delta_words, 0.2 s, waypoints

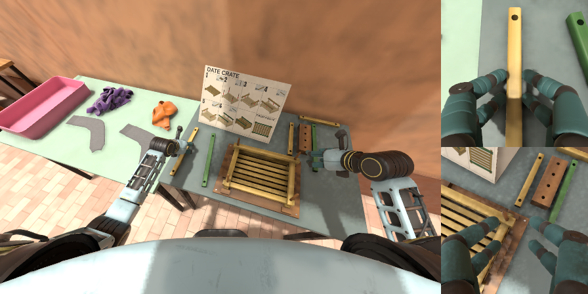R 358 502 279, -9 82 57, 99 0 15, 37, tips 19 -27 131, 19 27 131, -19 27 131, -19 -27 131. L -177 659 428, 18 82 55, 95 0 -32, 18, tips 19 17 131, 19 -18 131, -19 -19 131, -19 18 131. Base. Head 0 57. Camera 1488, 0 84 54, 100 0 0

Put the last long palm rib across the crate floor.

R right 0 open 1t500500500i500501500m500500500r500500500 L down 2 tipaway 0 close 18t500477488i500534479m500535480r500465480 B500500500
